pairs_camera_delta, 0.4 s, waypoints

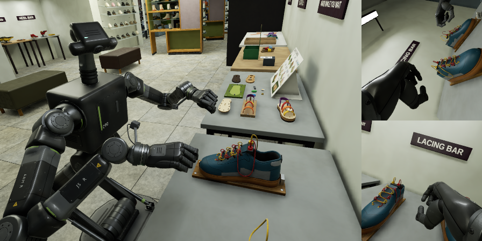R 32 128 647, 68 51 53, 73 -42 -54, 4, tips 17 33 106, 18 61 108, 7 43 74, -10 41 66, -22 39 60. L 153 -37 931, 75 65 -15, 3 20 98, 7, tips 18 -31 106, 18 -63 108, 7 -43 74, -10 -40 66, -21 -39 59. Base. Camera 607, -6 -88 -47

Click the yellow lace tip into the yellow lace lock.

R: position x=+1 y=+0 z=+0 rotation rx=+0.2 ry=-0.2 rz=+0.1 grip=-1 thumb thumb_x=+0 thumb_y=+0 thumb_z=+0 index index_x=+0 index_y=+0 index_z=+0 middle middle_x=+0 middle_y=+0 middle_z=-1 ring ring_x=+0 ring_y=+0 ring_z=+0 little little_x=+0 little_y=+0 little_z=+0 | L: position x=-1 y=-1 z=+4 rotation rx=-0.6 ry=-0.9 rz=+0.8 grip=+1 thumb thumb_x=+0 thumb_y=+0 thumb_z=+0 index index_x=+0 index_y=+0 index_z=+0 middle middle_x=-1 middle_y=+0 middle_z=+0 ring ring_x=+0 ring_y=+0 ring_z=+0 little little_x=+0 little_y=+0 little_z=+0 | base forward=+0 left=+0 turn_left=+0.0
